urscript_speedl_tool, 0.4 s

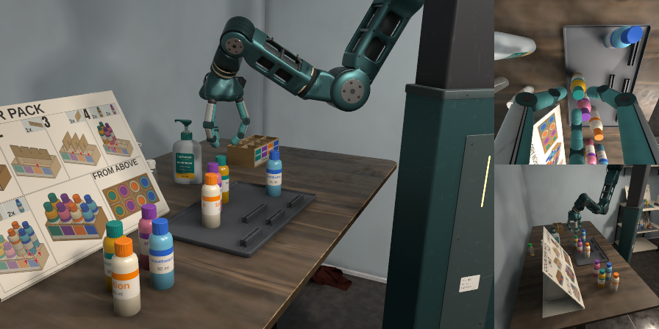R -56 243 1070, 0 100 1, 53 1 -85, 38, tips 0 -27 153, 24 14 152, -24 14 152. Base. Camera 398, 0 27 96, 100 -1 0

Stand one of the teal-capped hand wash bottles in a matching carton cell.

speedl(in_tool([-0.015, 0.019, -0.003, 0.00, -0.02, -0.01]), a=5)
rq_move(189)
set_thumb([0.000, 0.000, 0.000])
set_index([0.000, 0.000, 0.000])
set_middle([0.000, 0.000, 0.000])
set_base([0.000, 0.000, 0.000])
